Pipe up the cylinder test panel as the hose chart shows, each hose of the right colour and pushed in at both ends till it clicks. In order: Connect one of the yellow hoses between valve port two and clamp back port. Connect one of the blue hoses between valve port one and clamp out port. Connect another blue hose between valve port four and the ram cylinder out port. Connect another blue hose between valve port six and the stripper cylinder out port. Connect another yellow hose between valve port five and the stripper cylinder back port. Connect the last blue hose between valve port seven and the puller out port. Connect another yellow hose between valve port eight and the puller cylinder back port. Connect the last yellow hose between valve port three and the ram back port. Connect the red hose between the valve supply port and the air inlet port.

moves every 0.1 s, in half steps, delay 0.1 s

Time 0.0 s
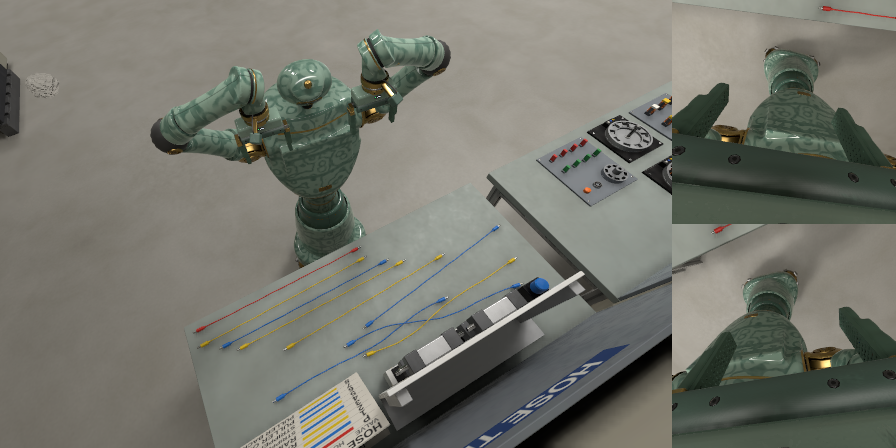C560 R445667400500600500406500465110e382647403 L518665422500600500406500465110e565644466

hold
R500496502 L500496502
R498486504e498484508 L498486504e496484508
R498472504e497468514 L498472504e493468512
R498458506e497454520 L498458504e491456514
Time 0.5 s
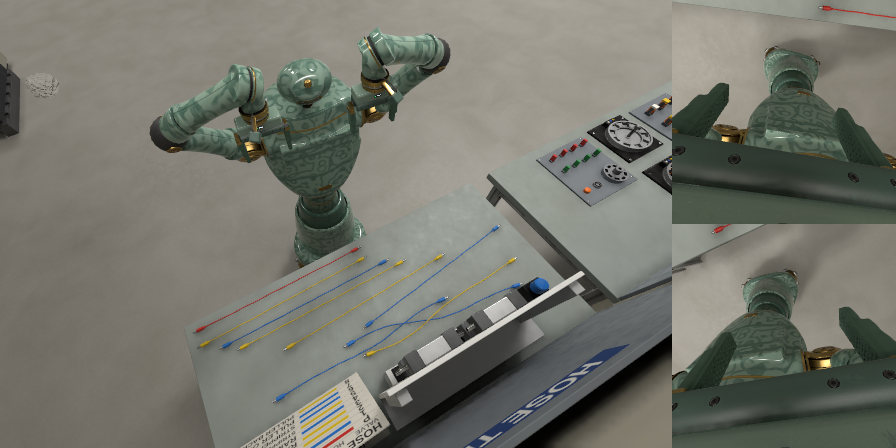C560 R445665400500600500406500465110e381646404 L518663422500600500406500465110e565643466

R498450504e496438538 L498450504e487450517
R500446502498500498500e494436542 L500446502498500500500e485446517
R498446506e493444528 L500448502e489448515
R496444510498500498500e495450518 L500452502e488450511
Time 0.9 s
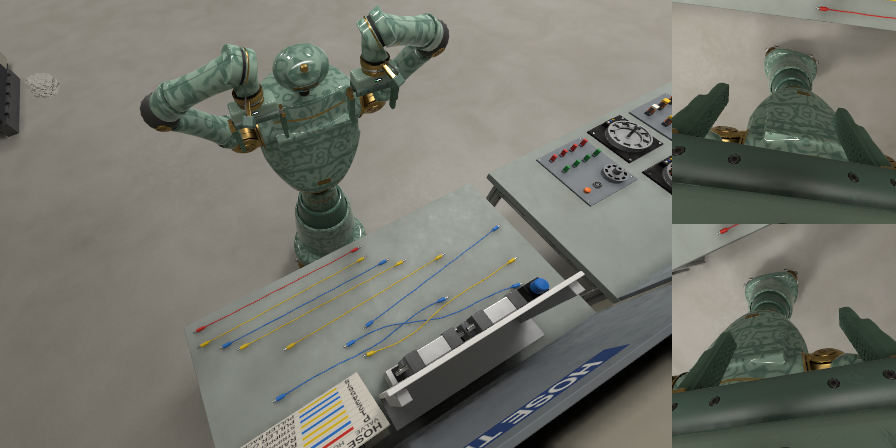C560 R445655401501600499406500466110e380634411 L518652423500600499406499465110e562632470

R495446512498500500500e495454516 L500456500e490452508
R493444514496500500500e493452518 L500454498e489448515
R495446514496500500500e493452516 L500454500e489448515
R495446514e495452516 L498450506e489448517
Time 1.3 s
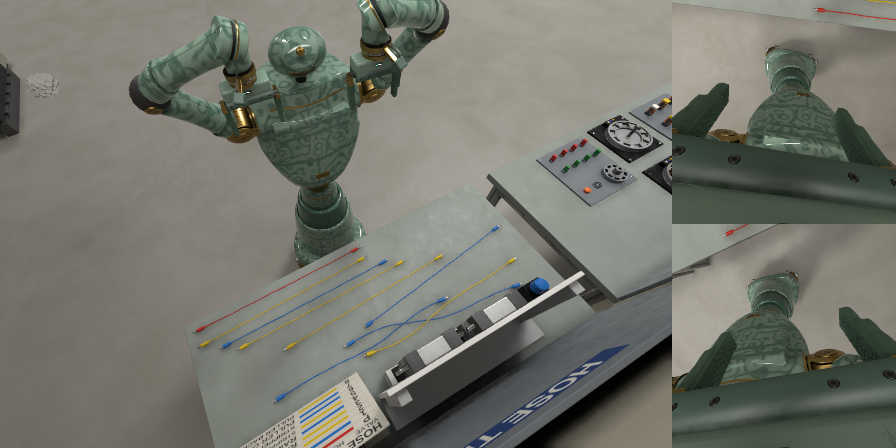C560 R444643404502600497406500466110e379623415 L518642422500600499406499465110e560621473

R495446514498500500500e495452516 L496448510498500498500e493450516
R495444512e493452516 L496446510e493450516
R495446512498498500500e495452514 L497446512498500498500e495452514
R494448510498498500500e495454512 L497446512e495452514
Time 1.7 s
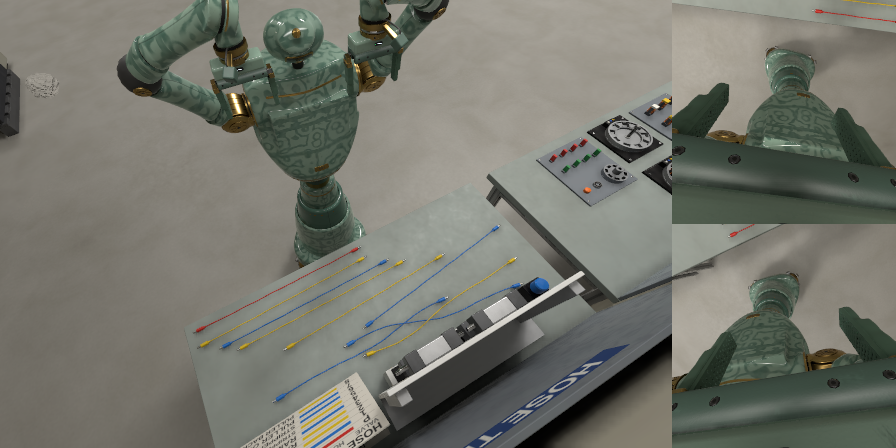C560 R443632407502600495406501467110e378612418 L517631424500600498406499465110e558610476

R496452510498498500500e496456504 L496452510498500500500e498454510
R498464506498500500500e496464496 L498464506e504462504
R498478502e498478496 L500480502e504476502
L500492500e500492500
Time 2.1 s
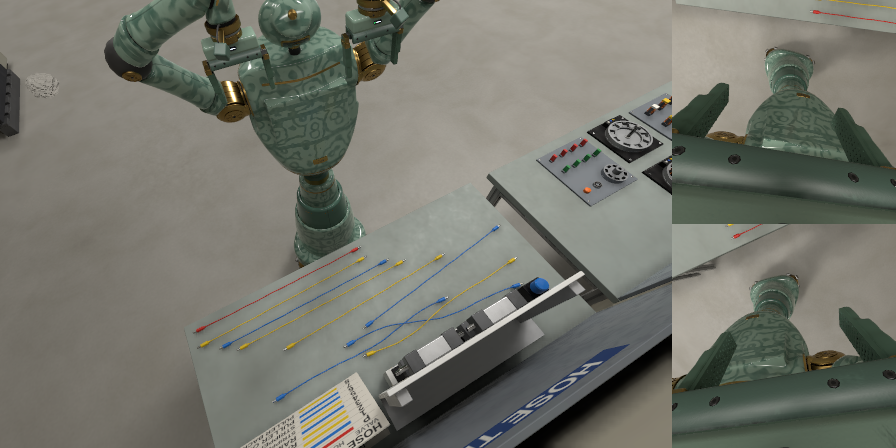C560 R442623409503600493406500466110e377603419 L516622426501600496407499465110e558600478

hold
hold
hold
hold
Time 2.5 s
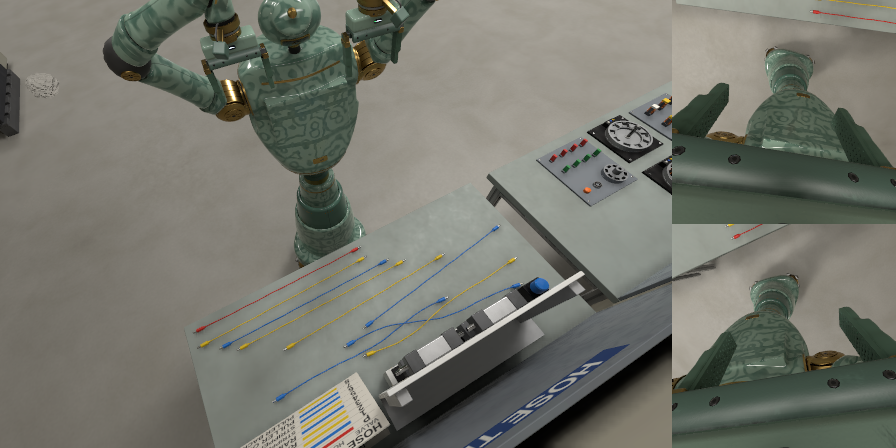C560 R442622408503600493406500466110e377602419 L516622426500600496407499465110e558599478

hold
L498502498
R500500502 L496506494498502500500
L491510488498502502500
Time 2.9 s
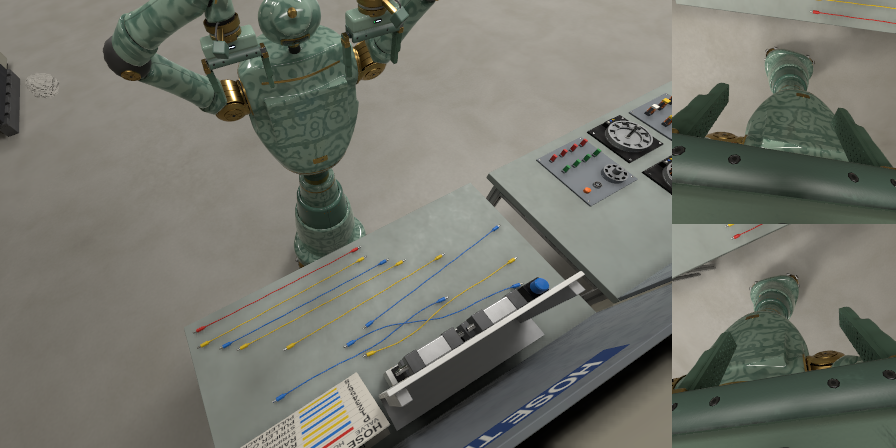C560 R442622408503600493406500466110e377602419 L516622426500600496406499465110e558599478

L487512483498502506500
L481518477496504508500
L475522471494504510500
L469526467495502512500
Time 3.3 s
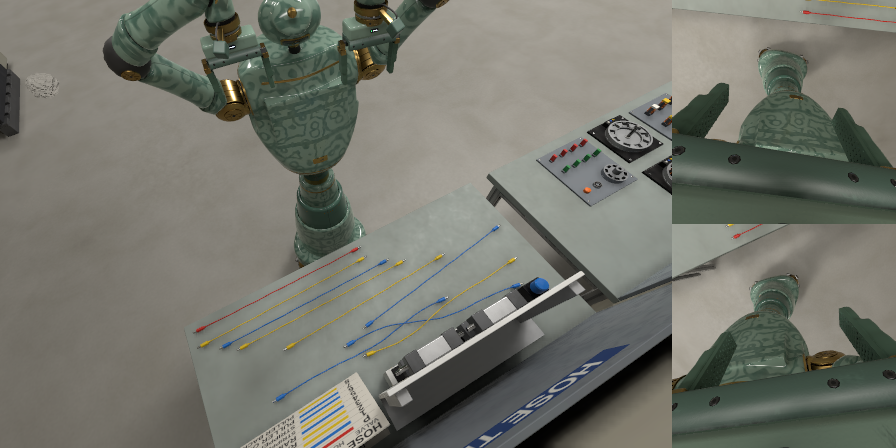C560 R442623409503600493406500466110e377602419 L513626421496600494406494467110e559601474

L460528466495502518500
L452530464495502522500
L444530462495502528500
L434530463495500534500
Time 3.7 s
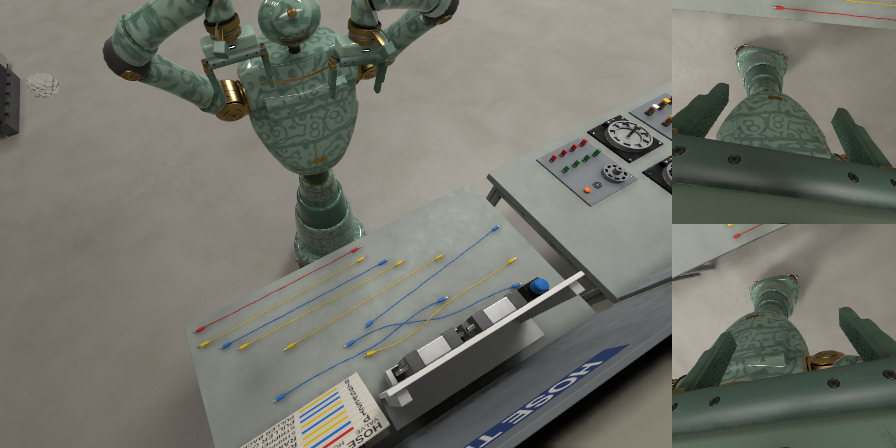C560 R442622409503600493406500466110e377602419 L504632414483598491407481469110e561607465

L425524467498496542500
L419516472502494550500
L413504476507490558500
L411490482511488564500
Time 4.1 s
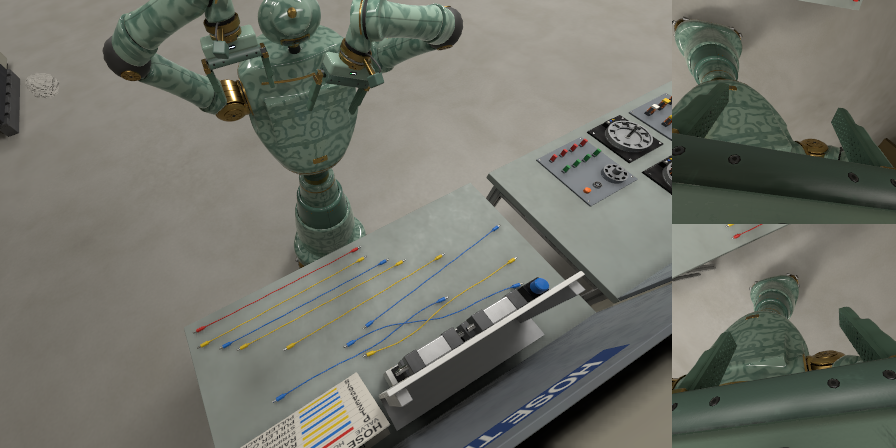C560 R442622409503600493406500466110e377602419 L488637407453588490419453466110e564618455

L415474486517486571500
L425456487525482579500
L441436489534480585500e516602461
L463416486544480590500e515616465
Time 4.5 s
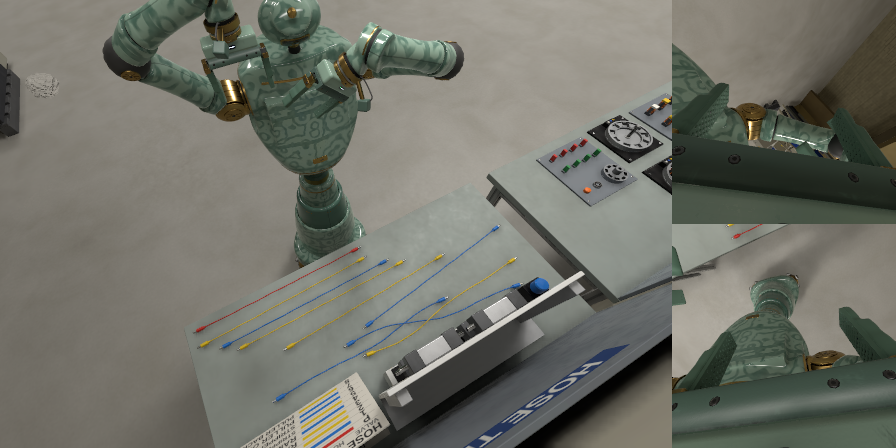C560 R442622409503600493406500466110e377602419 L471630403416554492457426449110e567634445

L491402478552482596500e509620474
L527394469558484602500e505622482
L566394459565486605500e508626496
L608402447571490609500e500628504
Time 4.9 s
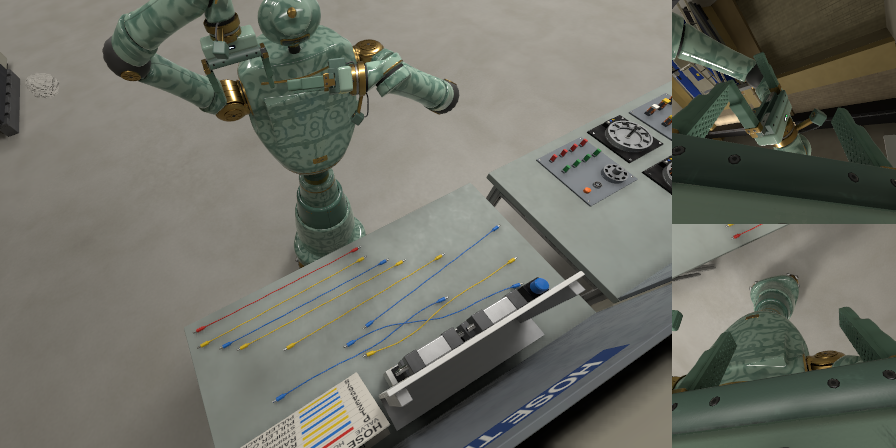C560 R442622409503600493406500466110e377602419 L472609398401491489515443419110e570657440

L643428434575496613500e495632512
L657470425579506613500e483634519
L637530420587520612500e469638525
L600592416595534612500
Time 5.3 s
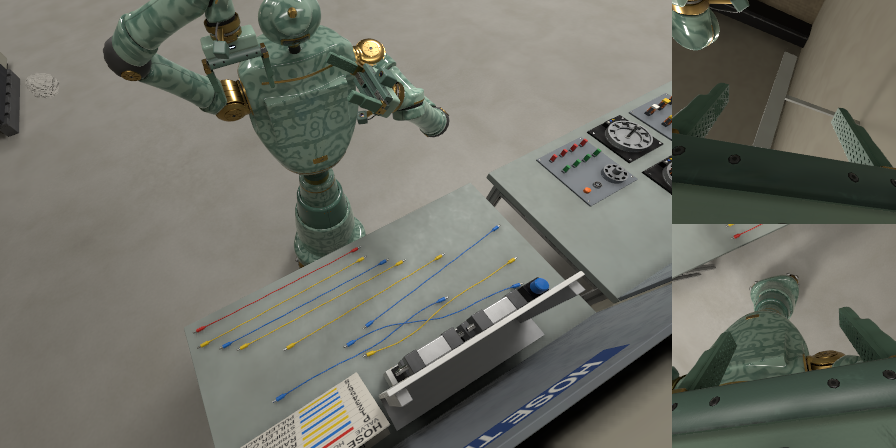C560 R442622409503600493406500466110e377602419 L501599384433434465532517407110e569683442

L564644415601542614500e444636540
L541682424603544614500e438628553
L529706437601540616500e437614563
L524718447593528608500e445592564
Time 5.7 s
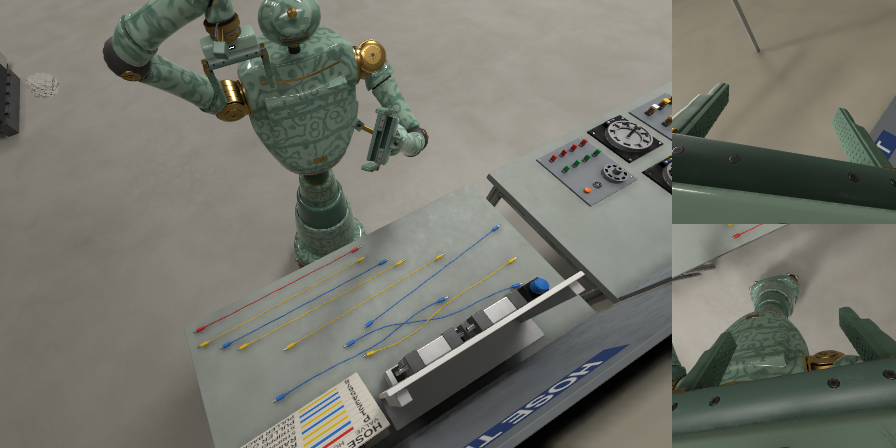C560 R442622408503600493406500466110e377602419 L515631367475436427464576446110e559711451

L524710461582514597500e459568560
L529692473570500583500e474546551
L535676484559490573500e486532545
L542668498551480570500e492524538
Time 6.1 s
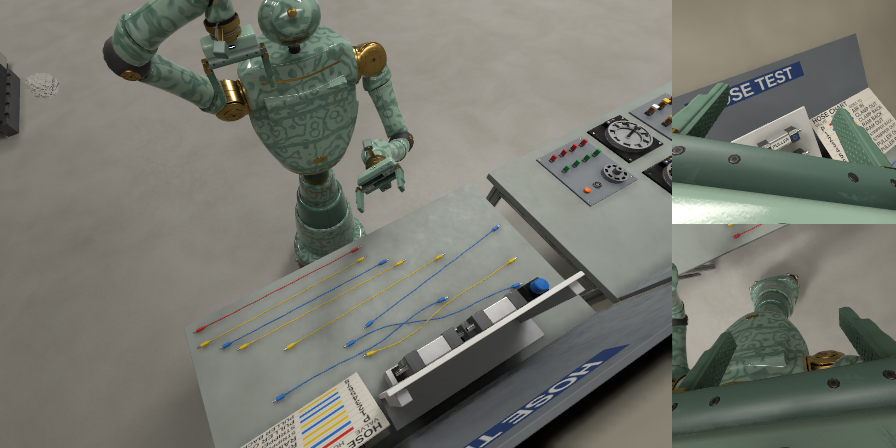C560 R442622409503600493406500466110e377602419 L521674359500477403414550489110e551726464

L549658512547472566500e494520536
L557650524543464562500e489518532
L562638535541458558500e485516527
L560622543540454552500e483514519
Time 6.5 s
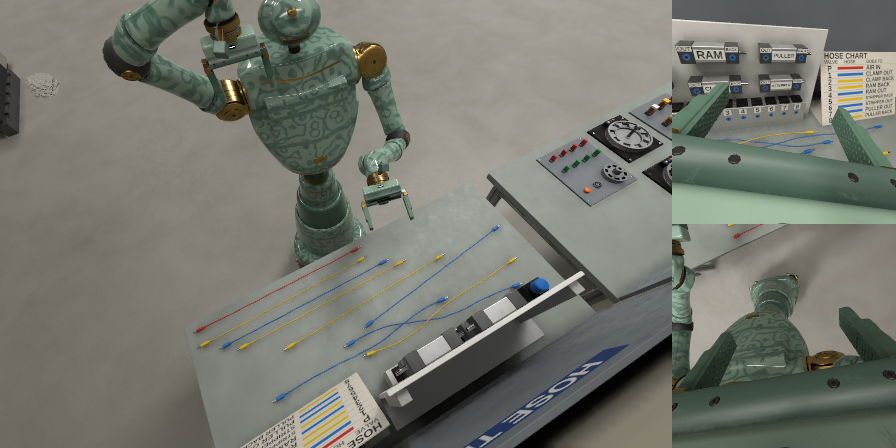C560 R442622409503600493406500466110e377602419 L532707362523514404403509478110e549731472

L556604550538456542500e480512511
L548588552536458534500e480512507
L540574554533460529500e480510503
L532564557531464525500e480508503
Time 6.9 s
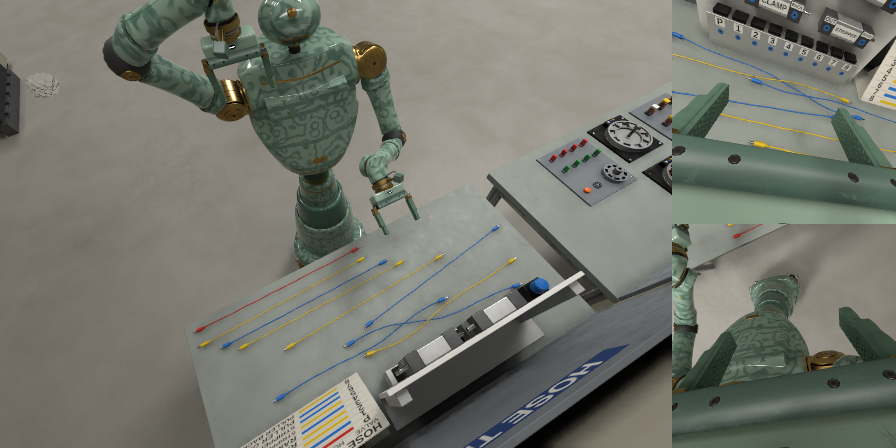C560 R442622409503600493406500466110e377602419 L543729373542547422415490448110e546734476

L528554555527468521500e482508505
L522546553525472517500e484506503
L520540551523474513500e484506503
L516532547521476511500e486504501
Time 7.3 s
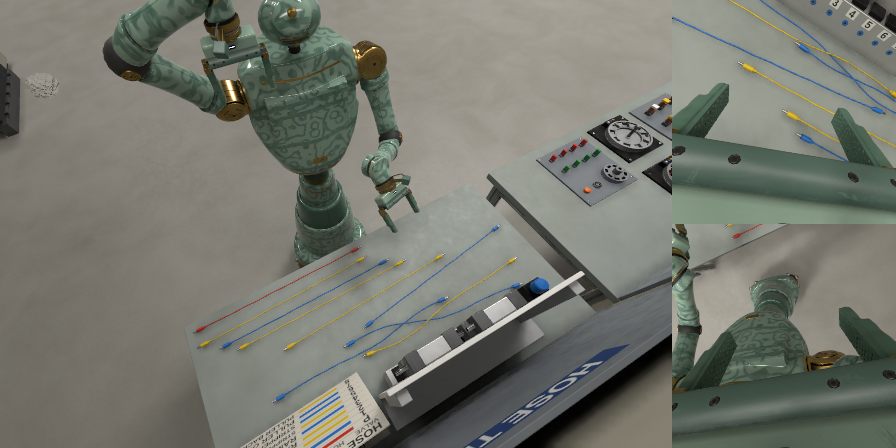C560 R442622409503600493406500466110e377602419 L549741385549567444430491429110e543736478

L514526541518480509500e486504501
L510522536516484507500e488504501
L509516530514486505500e490504500
L507512524510488504500e492502500
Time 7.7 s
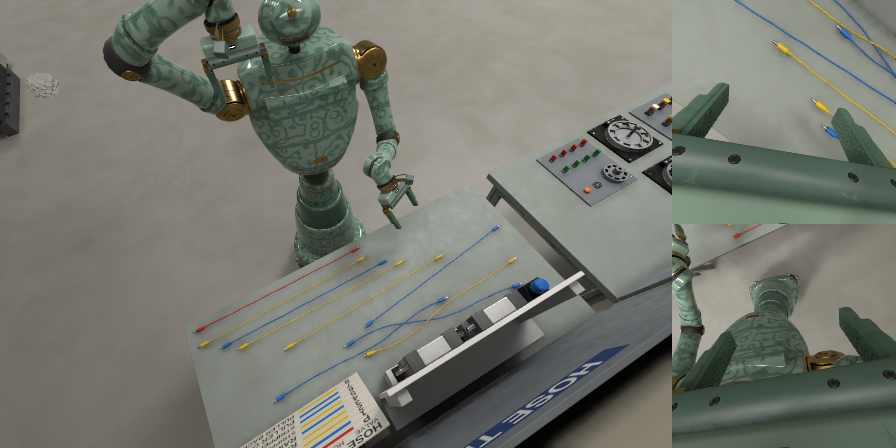C560 R442623409503600493406500466110e377602419 L552746393551576460441496419110e540737479

L505508520508492502500e494502502
L503506514506494502500e496502500
L502502508e496500500
hold
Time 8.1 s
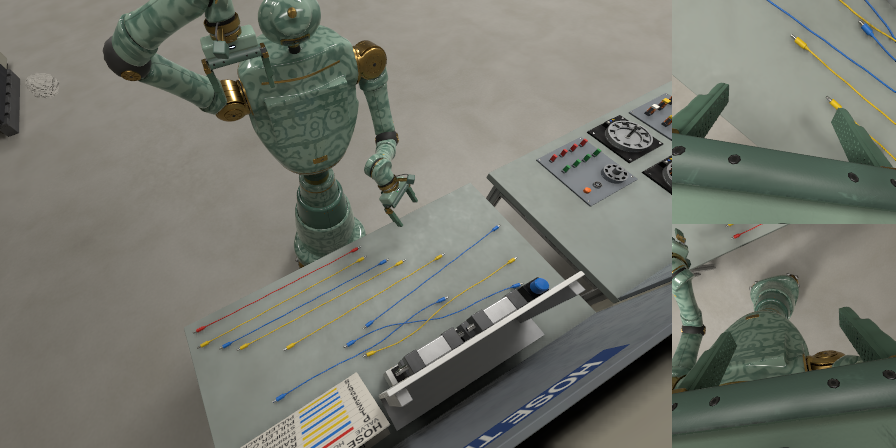C560 R442622409503600493406500466110e377602419 L553748397552579467446500416110e539737479

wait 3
R502500500500498500500
R508504500
R514510499502496498500
R520516499504494496500
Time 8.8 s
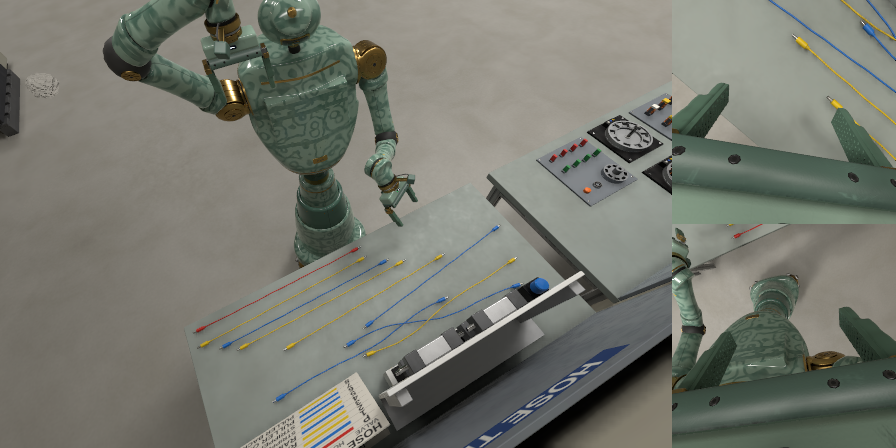C560 R443623409503600493406500465110e377602418 L553748397552579467446500416110e539737479

R526520499504492494500
R532524501504490492500e509512478
R538528504508488490500e511514476
R544530510509488488500
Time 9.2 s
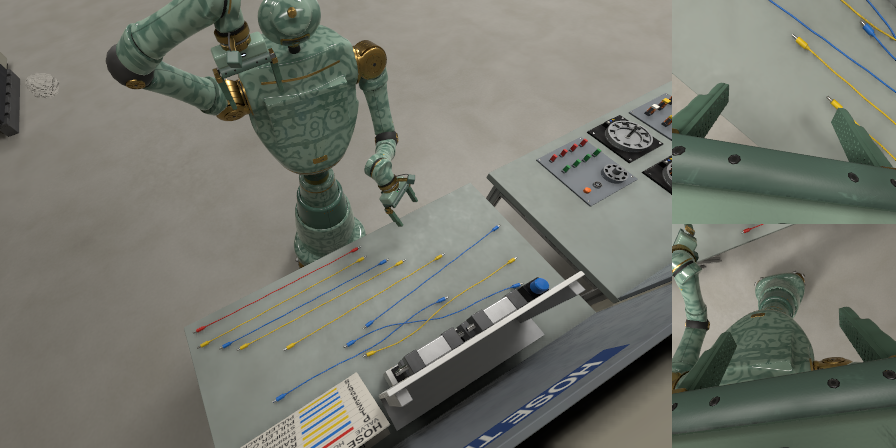C560 R448627408507600496409505460110e379604414 L553748397552579467446500416110e539737479

R551532516513488485500
R557534524517488481500 L500500500
R561534531521490477500
R564530541527492475500
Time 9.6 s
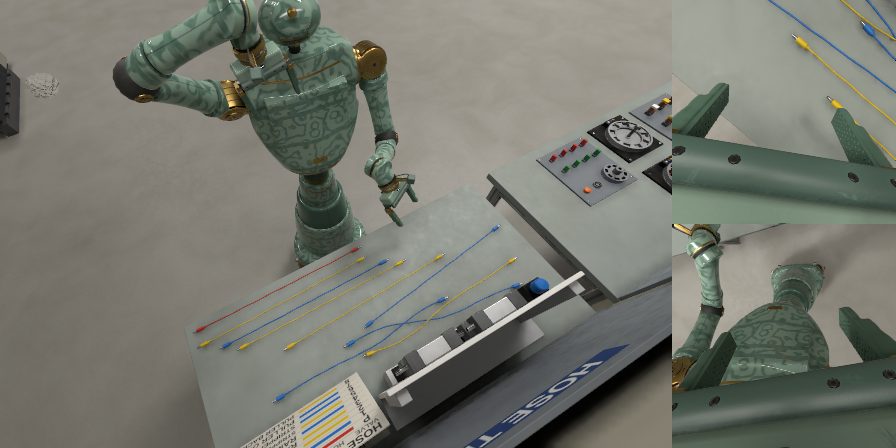C560 R459634412517598507414518453110e383609406 L553748397552579467446500416110e539737479

R564524553533492473500
R563514563541494470500
R559504573549498468500
R554488580559502467500
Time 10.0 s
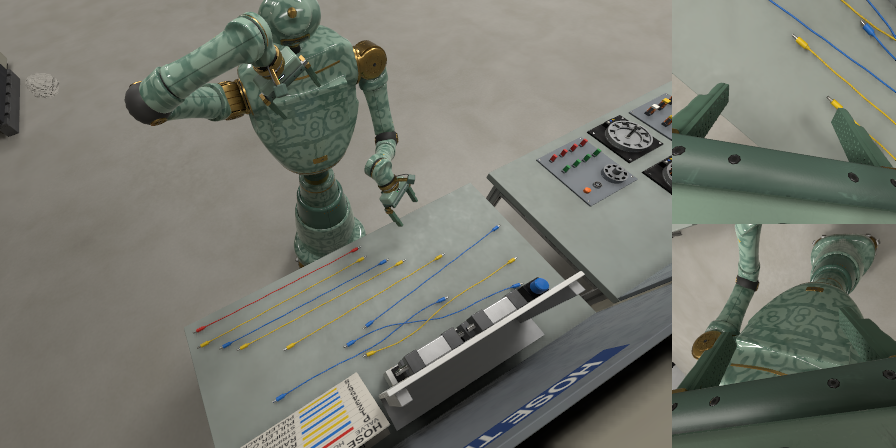C560 R473640423534589530422545456110e387618396 L553748397552579467446500416110e539737479

R546470580567504469500e514572455
R537452576575506473500e516582455
R527434567583508476500e514588459
R514416553591510482500e510596464
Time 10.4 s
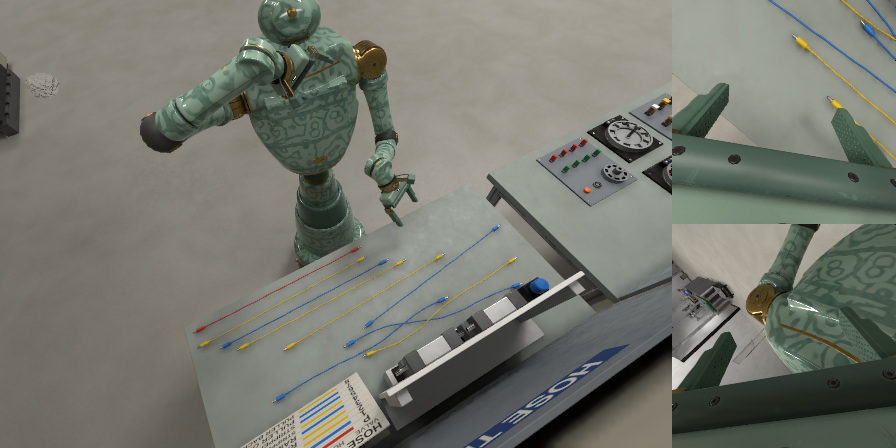C560 R483634439551557564434574486110e390633387 L553748397552579467446500416110e539737479

R501402532598510488500e507600470
R494396504604510491500e507608478
R491398472610510497500e505610484
R489406438614508505500e508610492
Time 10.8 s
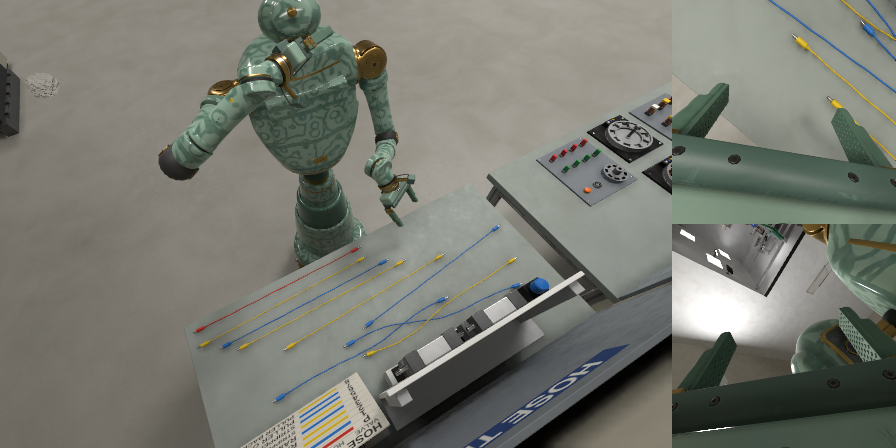C560 R484615446560500580442569544110e393652381 L553748397552579467446500416110e539737479

R492420406618504509500
R497442380623502511500
R502468356625500513500
R503498340625496511500
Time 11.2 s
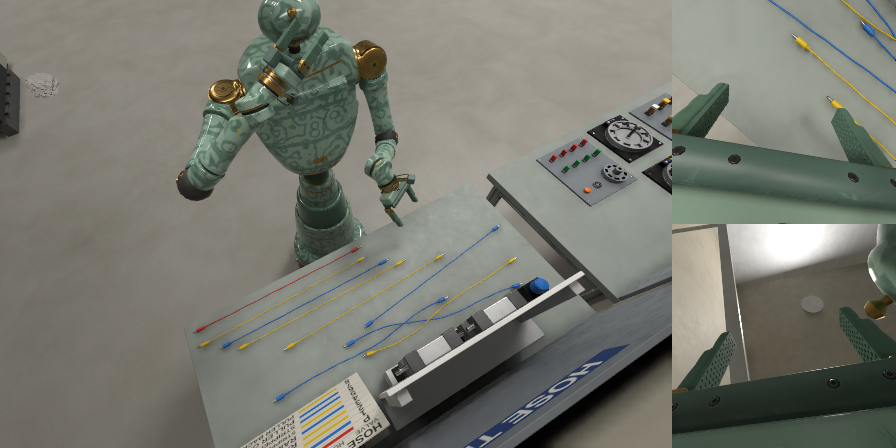C560 R483598428566446552442507581110e393673380 L553748397552579467446500416110e539737479

R503530328626494509500e515604527
R500562324628494504500e511596534
R494592324628498498500e510590538
R489622328628500492500e510586542
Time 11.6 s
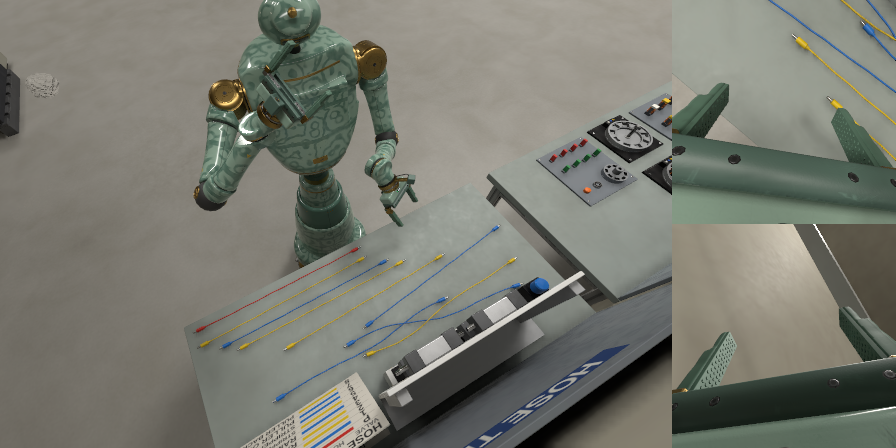C560 R483603392571429493442437551110e395694386 L553748397552579467446500416110e539737479

R483648337626504487500e510580546
R475670351623510483500e510574550
R466686371617516479500e508568552
R457692396609522475500e508560550
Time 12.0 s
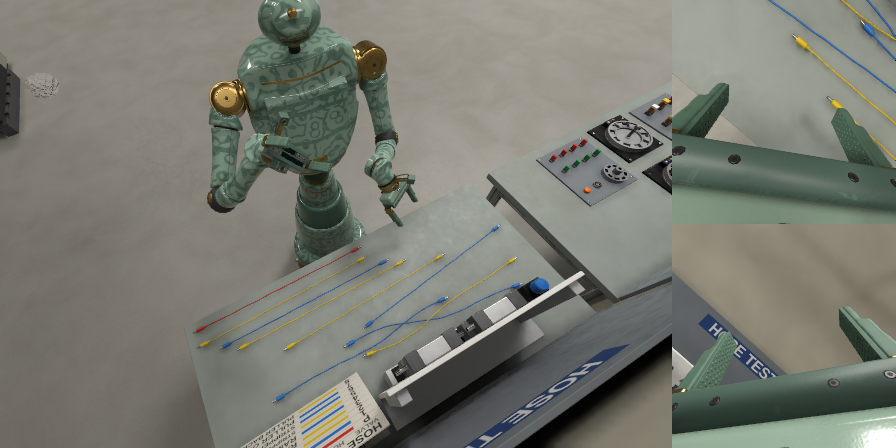C560 R480633358565457438436425484110e396711395 L553748397552579467446500416110e539737479

R452692418601530476500e508552548
R447690440593536476500e508544546
R444684460585540476500e506540544
R441674479575542479500e506536544
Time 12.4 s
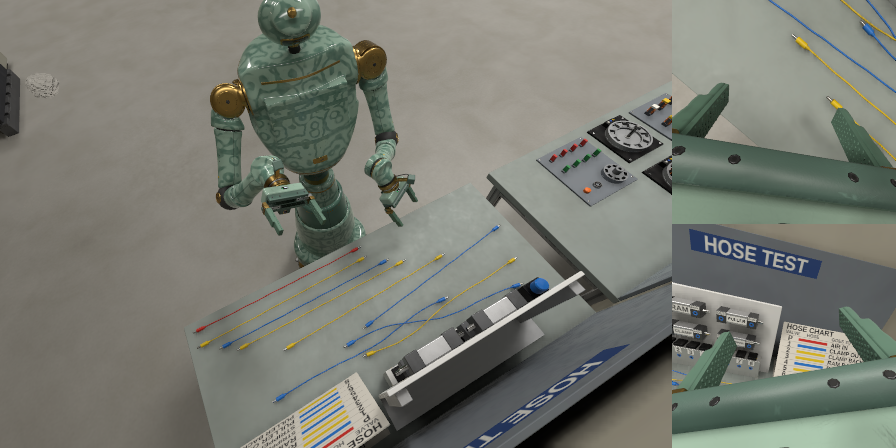C560 R470674340547505412419464454110e396722406 L553748397552579467446500416110e539737479

R438662495567544481500e506532542
R436650509559546485500e506530540
R439636519552546490500e508526538
R441622527546546492500e506522536
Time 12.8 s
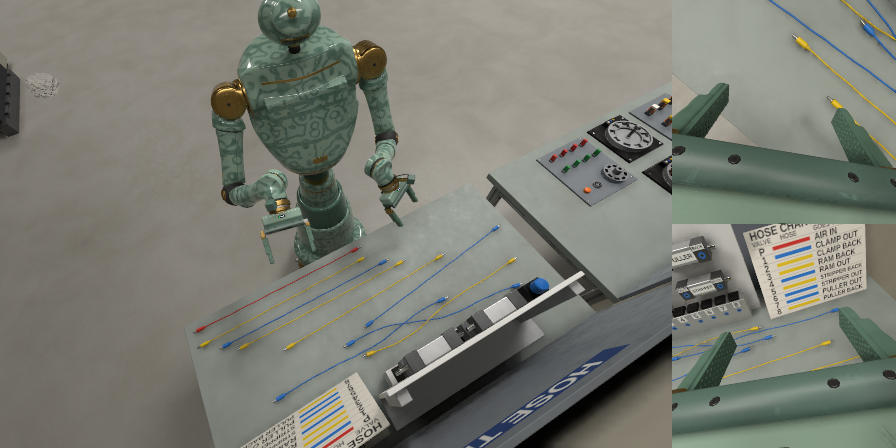C560 R457709338523544413404496472110e396729415 L553748397552579467446500416110e539737479

R443606530538544494500e505520534
R445594532532540497500e505518532
R451580534528536499500e503516528
R457566534524532501500e503512524
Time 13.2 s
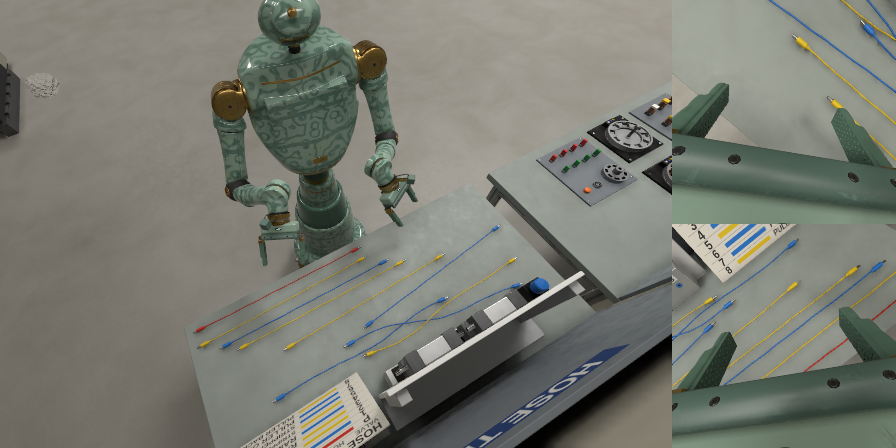C560 R445732344500567426400505504110e396733422 L553748397552579467446500416110e539737479

R463554532518528501500e503510522
R469544527514522501500e503510520
R475534521510518502500e503508516
R481524517508514502500e503504512
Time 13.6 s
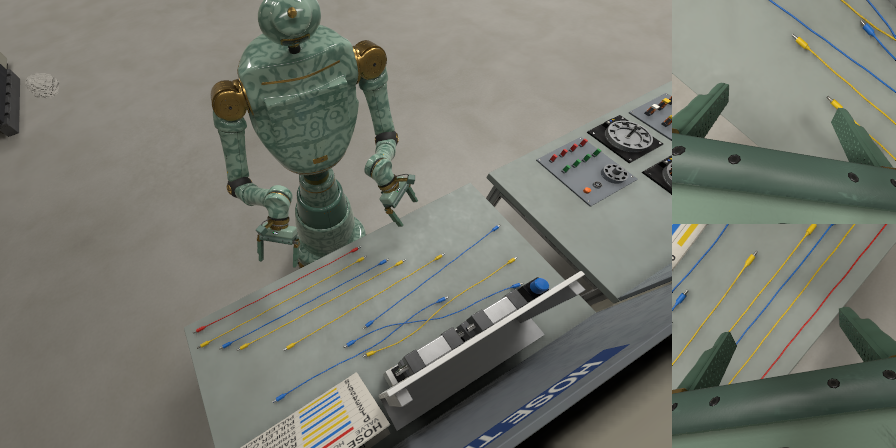C560 R437744351486576437403503524110e396736427 L553748397552579467446500416110e539737479

R487514513506510502500e502502506
R494508506
hold
hold
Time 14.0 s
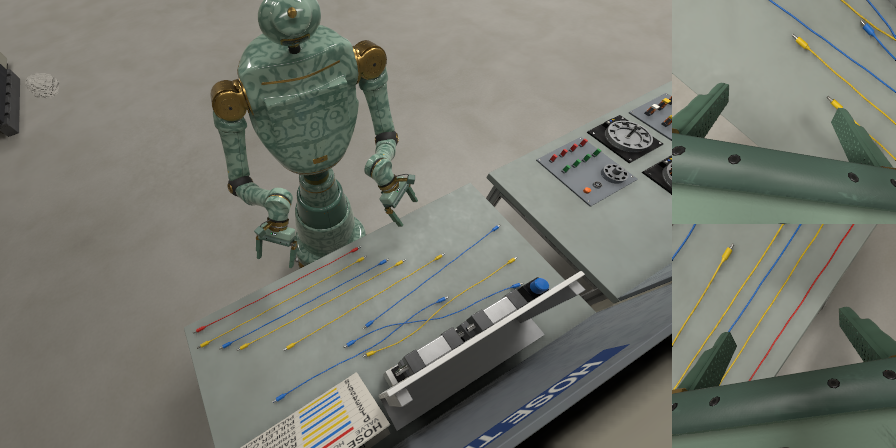C560 R434748353481579442405500531110e396736429 L553748397552579467446500416110e539737479

R500498502
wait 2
B502501501
B506504501
B509506502
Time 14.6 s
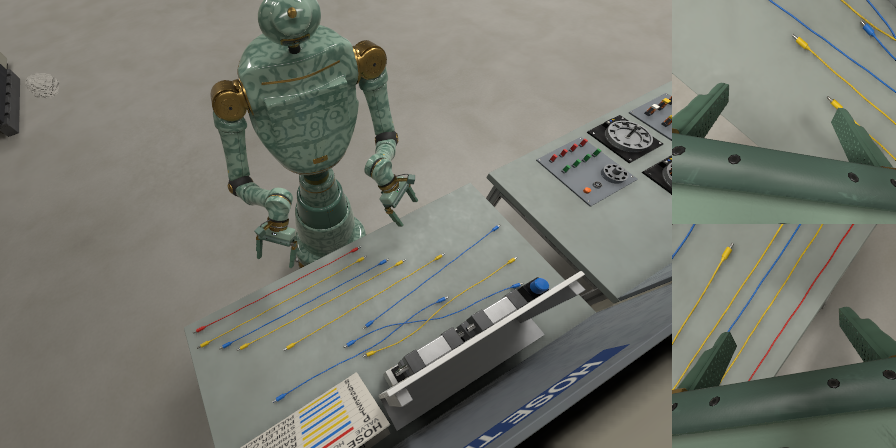C560 R434748353481579441405500531110e396736429 L553748397552579467446500416110e539737479

R502500498 B512508503
B515509504
B517511504
B520513505
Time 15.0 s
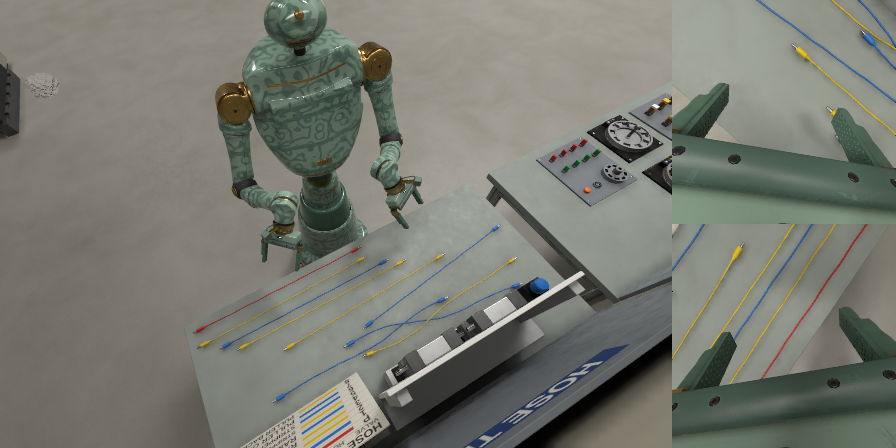C560 R440748349481579441405500530110e401736424 L559748394552579467447500415110e544737476

B523515506
B525517506
B527518507
B529519507
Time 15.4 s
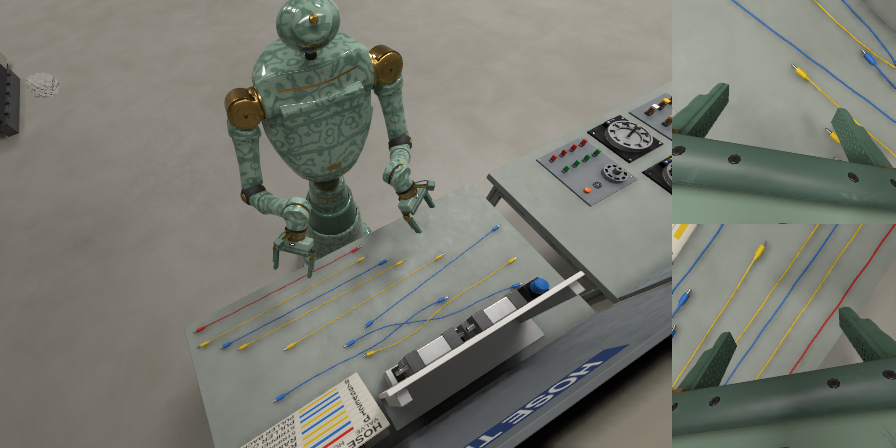C560 R452748342482579441404500529110e412736417 L569748389553579468449500414110e553737471

B531519508
B532520508
B533521508
B533522508
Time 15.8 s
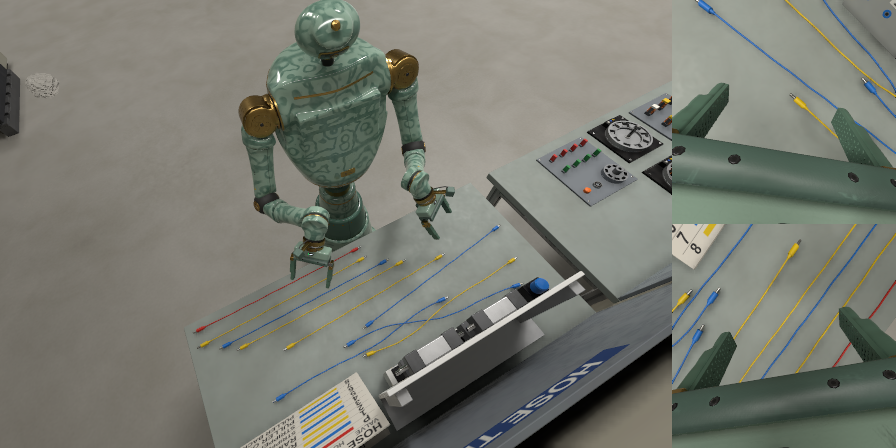C560 R467748333484579441404500527110e426736407 L584748383553579469451500413110e566737464

B533522508
B533521508
B532521508
B531521508
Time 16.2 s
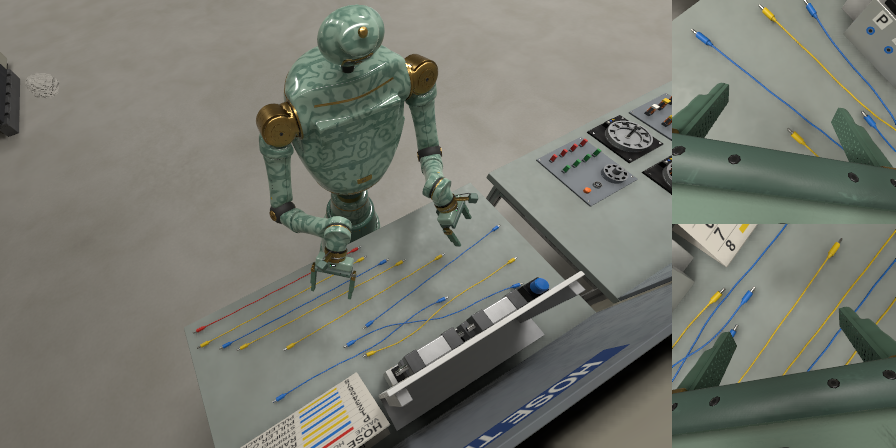C560 R485748323485579440403500524110e441736396 L600748376554579471453500412110e580737456

B531520508
B529519507
B527518507
B526516506
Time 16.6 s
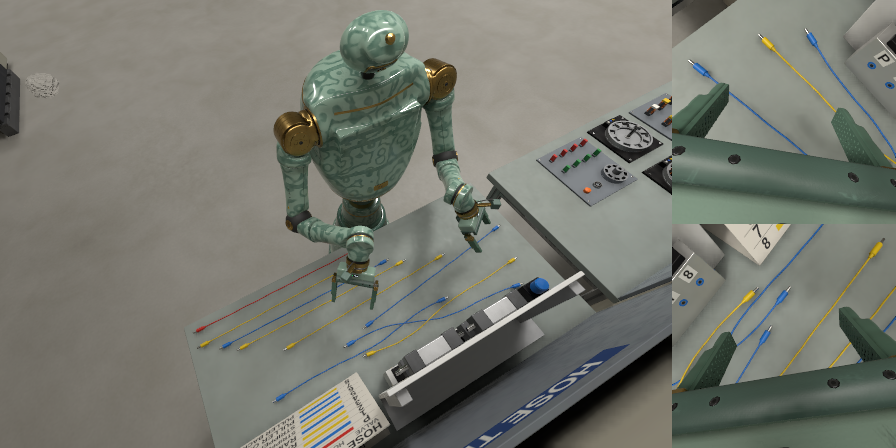C560 R501748315486579440402500522110e456736386 L615748370555579472455500411110e593737450

B524514506
B521513505
B518512504
B515510504
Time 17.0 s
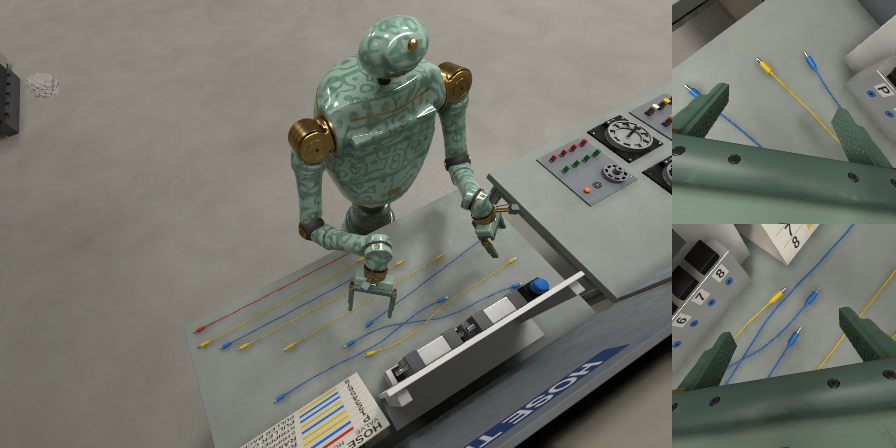C560 R514748308488579440402500520110e467736379 L627748365555579473456500410110e603737445

B512508503
B509506502
B506504502
hold
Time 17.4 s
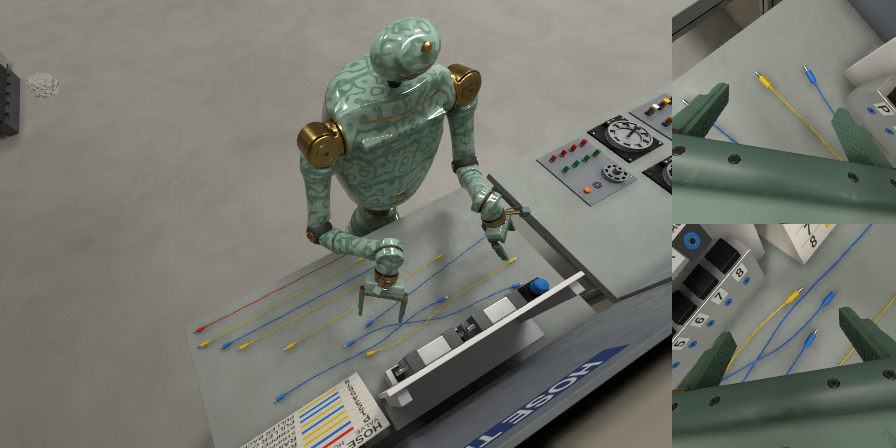C560 R521748305488579440402500520110e473736375 L633748363555579473457500410110e609737442

hold
hold
R495524478500516500460 L514524499500486500460
R490550454500532500460 L530550497500470500460
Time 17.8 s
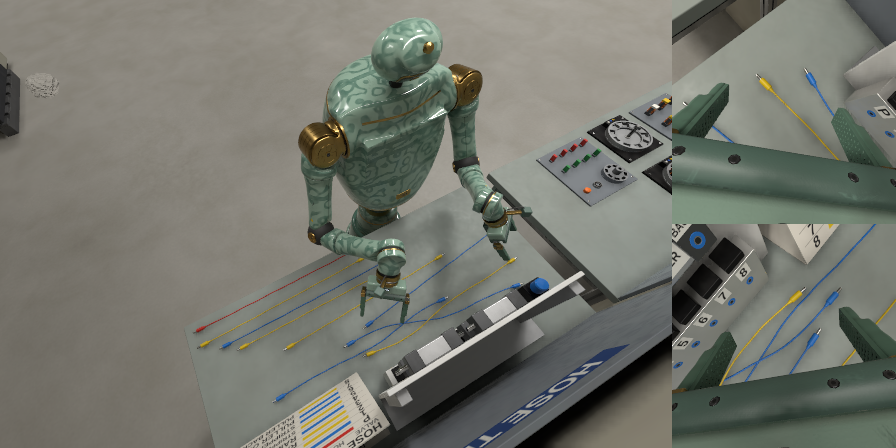C560 R521748305488579440402500519110e474736375 L634748363556579474457500410110e610737442

R490562444500538500460 L536562494500464500460
R488560444500538500460 L534560495500464500460
R488558446498538500467e534482464 L530558499500466498468e501492476
R488554452498536500500e532480463 L528554499500468498500
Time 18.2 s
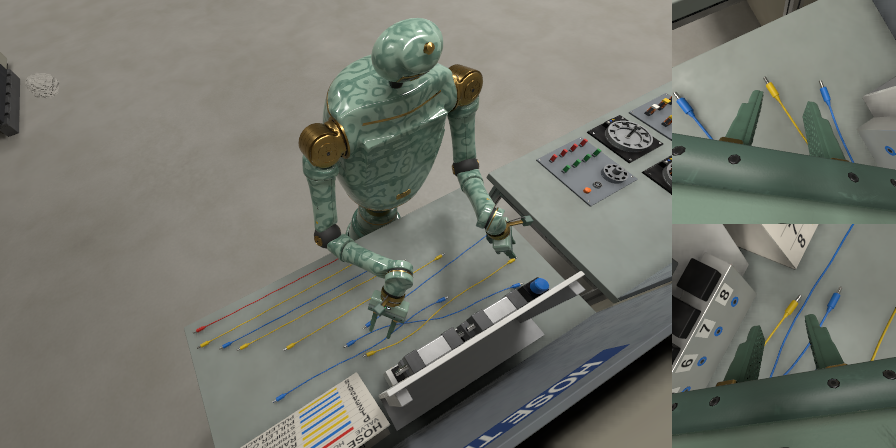C560 R519760294473579445410500543030e481735370 L641760362560579488480500402030e608737439

R493534470500522500500 L520534499498480500500
L506512500498492500500
hold
R498498502498500498500
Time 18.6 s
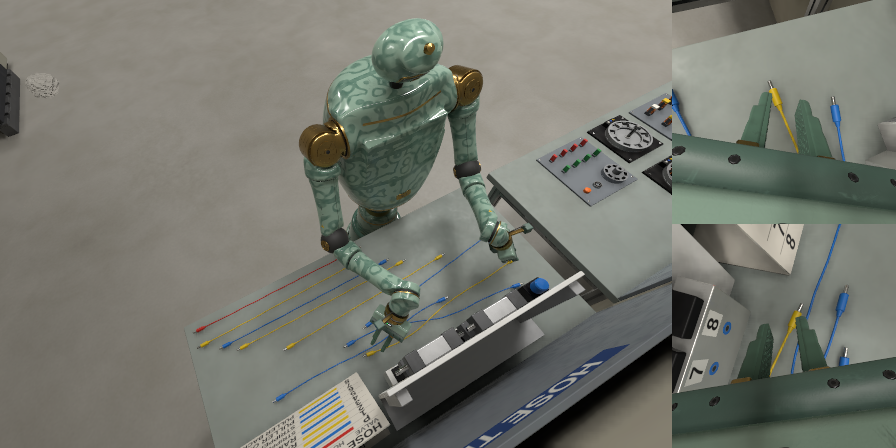C560 R518768287464579450419499558026e486732365 L645768362562579497496500400026e609735435

L500498500
R500500500500500500500
R500500500
hold
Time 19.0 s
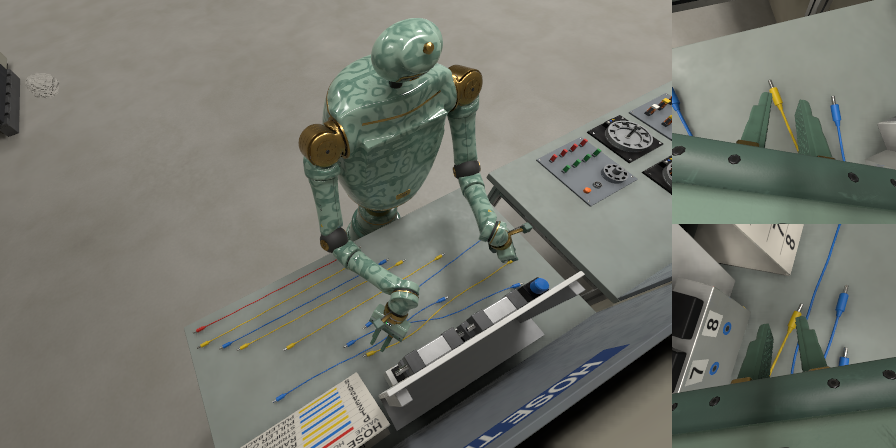C560 R518768287464579450419500558026e486732365 L645768362562579497496500400026e608735435

hold
L500498500
hold
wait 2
R494518496500514500500 L504516502500488500500
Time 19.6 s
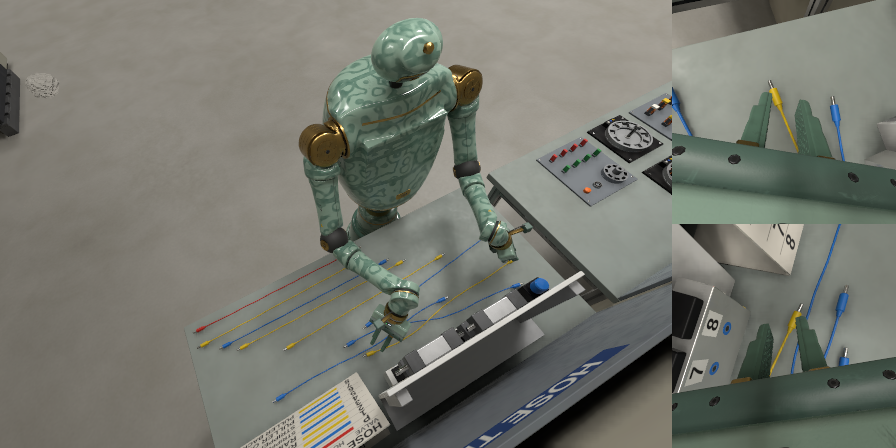C560 R518768287464579450418500558026e486732365 L645768362562579497496500400026e609735435

R488536493500526500500 L510534504500476500500
R487542489500532500500 L512542503500472500500
R488542491500532500500 L512542501500472500500
R486542493500530498500 L510540504500474500500
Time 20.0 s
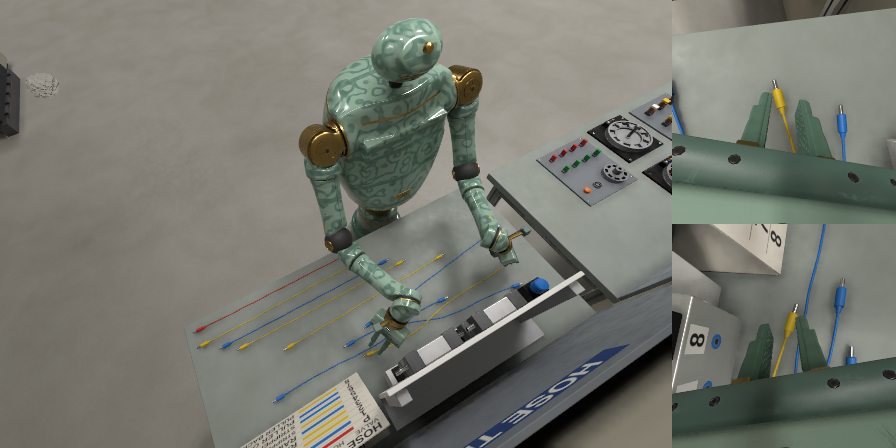C560 R516774286457579456428500570026e491730363 L646774362562579506509500400026e607735431

R486540495500526498500 L508538504500478500500
R488538495500518500500 L510536504500486500500
R492534494500508500500 L510532502
R494518496 L506518502
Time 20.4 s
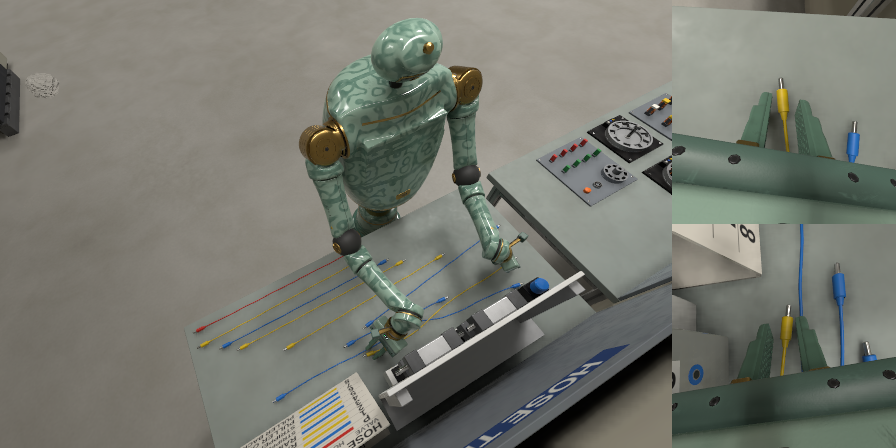C560 R513783284449579465443500582026e497726359 L649782363560578516525500403026e606732426

L500504502500500500500
R496506500
hold
hold
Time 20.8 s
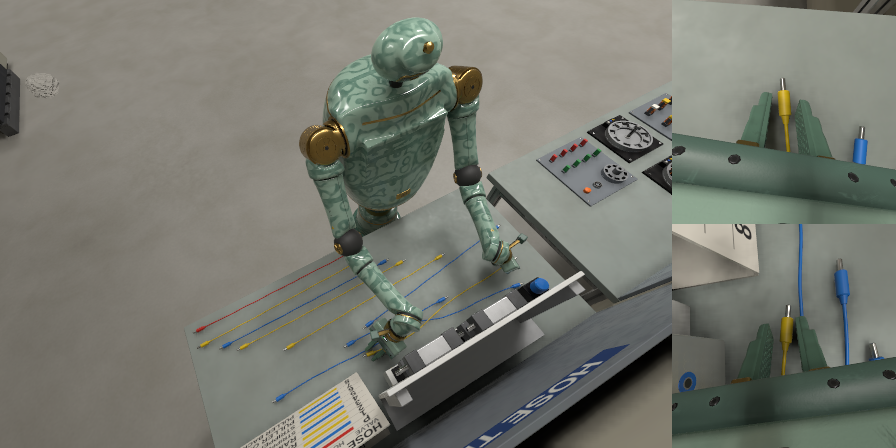C560 R513785284449579465444500583026e497725358 L649784363560578516526500403026e606732425

L500500500
hold
hold
hold
